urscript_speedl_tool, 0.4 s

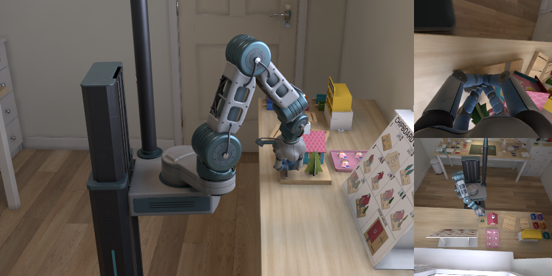R 260 805 1516, 5 87 50, 73 -37 58, 3, tips 0 -11 155, 11 0 156, 0 11 156, -10 0 157. Base. Camera 856, -1 42 91, 100 2 0

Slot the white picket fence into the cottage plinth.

speedl(in_tool([-0.006, -0.008, 0.016, 0.00, 0.00, 0.00]), a=5)
rq_move(255)
set_thumb([0.000, 0.000, 0.000])
set_index([0.000, 0.000, 0.000])
set_middle([0.000, 0.000, 0.000])
set_ring([0.000, 0.000, 0.000])
set_base([0.000, 0.000, 0.000])
